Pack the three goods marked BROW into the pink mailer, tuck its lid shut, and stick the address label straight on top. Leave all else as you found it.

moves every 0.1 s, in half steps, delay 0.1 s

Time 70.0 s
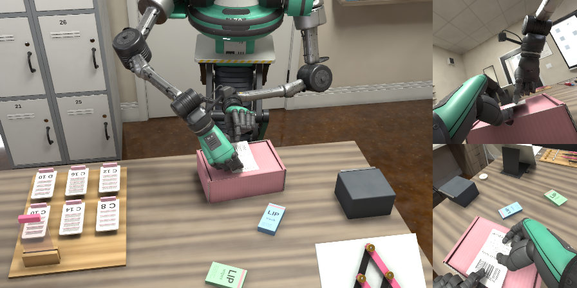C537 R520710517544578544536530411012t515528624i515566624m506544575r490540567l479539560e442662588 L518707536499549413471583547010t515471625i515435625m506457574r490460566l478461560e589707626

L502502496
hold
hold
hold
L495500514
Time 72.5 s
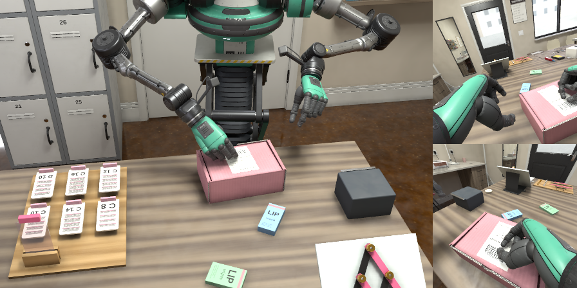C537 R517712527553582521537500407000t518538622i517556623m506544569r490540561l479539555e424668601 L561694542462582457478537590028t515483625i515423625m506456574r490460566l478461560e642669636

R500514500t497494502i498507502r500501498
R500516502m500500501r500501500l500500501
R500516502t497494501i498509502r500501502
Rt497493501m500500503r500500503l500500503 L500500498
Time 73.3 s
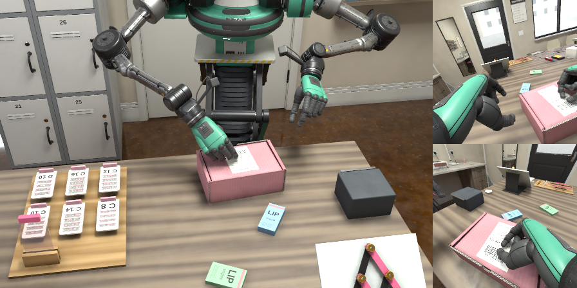C537 R517712527553582521537499407000t518536622i516556622m507544571r490541563l479540557e424668601 L561694542462582457478537590028t515483625i515423625m506456574r490460566l478461560e642669636

R498472502t497484502i499516503l500500502
R490446497t498485501i499517502m500500502r500500502e486472497
R474432496498502502500
R443444494498506504500i500505500m500500502r500500502
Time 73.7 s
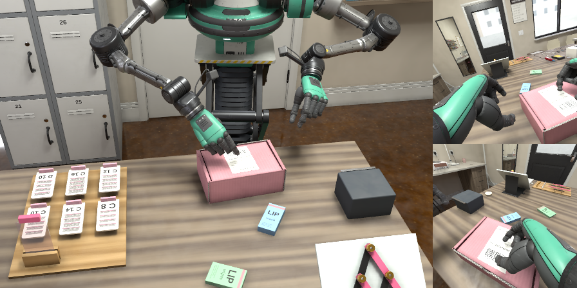C537 R515705527553582521537500407023t515520624i515574626m507544573r490541565l478539559e423665601 L561694541462582457478537590028t515483625i515423625m506456574r490460566l478461560e642669636

R417462488498510506500t500498500
R403476486499510508500
R400478484497510508500
R405480485497510508500
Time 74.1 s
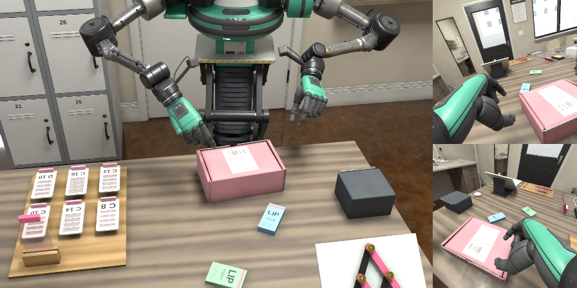C537 R497697524550585516530500405028t515517624i515576626m507544574r490541566l478539559e415660606 L561694541462582457478537590028t515483625i515423625m506456574r490460566l478461560e642669636

R413480487499508508500
R431486489498506506500e479480520
R453490492498504504500
R476494496
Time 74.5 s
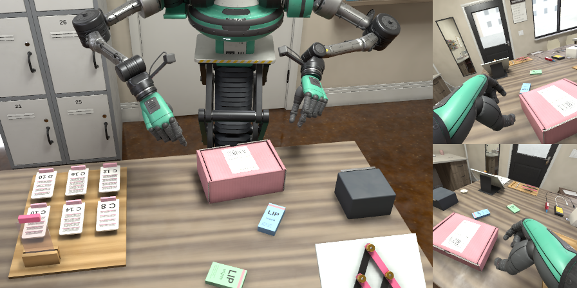C537 R480694521546588511525499403028t515517624i515576626m507544575r490541566l478539559e408656612 L561694541462582457478537590028t515483625i515423625m506456574r490460566l478461560e642669636

R492498501500502502500
R500500500
hold
hold
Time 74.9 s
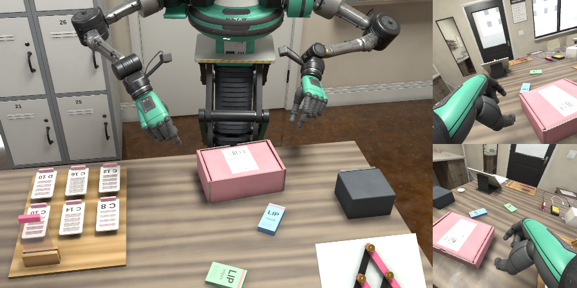C537 R478693521545589511524500403028t515517624i515576626m507544575r490541566l478539559e407655613 L561694541462582457478537590028t515483625i515423625m506456574r490460566l478461560e642669636

hold
hold
hold
hold
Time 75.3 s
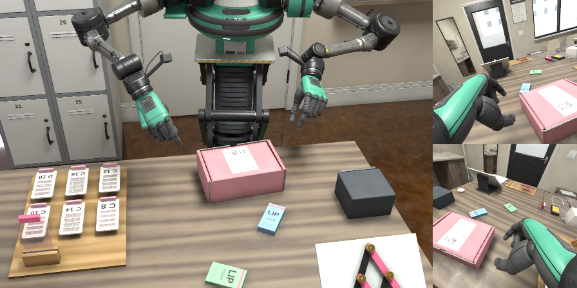C537 R478693521545589511524500403028t515517624i515576626m507544575r490541566l478539559e407655613 L561694541462582457478537590028t515483625i515423625m506456574r490460566l478461560e642669636

hold
hold
hold
hold
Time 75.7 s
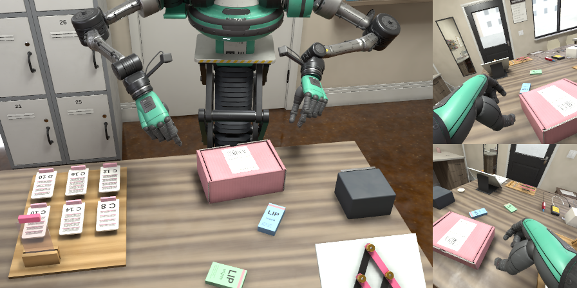C537 R478693521545589511524500403028t515517624i515576626m507544575r490541566l478539559e407655613 L561694541462582457478537590028t515483625i515423625m506456574r490460566l478461560e642669636

done
